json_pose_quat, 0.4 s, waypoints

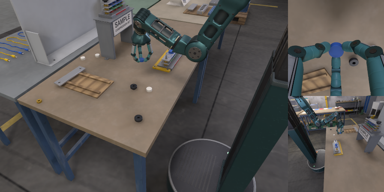R 499 -60 906, 0 0 -100, -60 80 0, 24, tips 0 -21 152, 18 11 152, -17 10 152. Base. Camera 62 763 1442, 35 -68 -65, -89 -45 -2
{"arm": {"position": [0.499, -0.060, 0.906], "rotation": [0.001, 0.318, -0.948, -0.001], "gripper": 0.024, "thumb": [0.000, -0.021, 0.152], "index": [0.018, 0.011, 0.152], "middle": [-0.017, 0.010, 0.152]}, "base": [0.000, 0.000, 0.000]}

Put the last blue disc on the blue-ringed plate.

{"arm": {"position": [0.427, -0.195, 0.918], "rotation": [0.001, 0.313, -0.950, -0.001], "gripper": 0.010, "thumb": [0.000, -0.016, 0.150], "index": [0.012, 0.007, 0.149], "middle": [-0.010, 0.005, 0.149]}}
